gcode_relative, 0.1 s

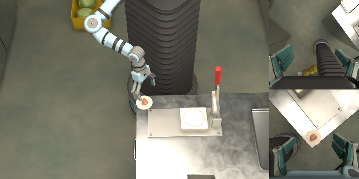R 319 -454 109, 27 -6 -96, 9 -99 9, 108. L 552 213 434, 0 0 -100, 0 -100 0, 120. Camera 1141 -1200 1760, -43 36 -83, 70 71 -6

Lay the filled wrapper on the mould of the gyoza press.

T1 G91 G1 X-1.8 Y-0.2 Z-11.3 A0.5 B-2.7 C0.4 S104.0
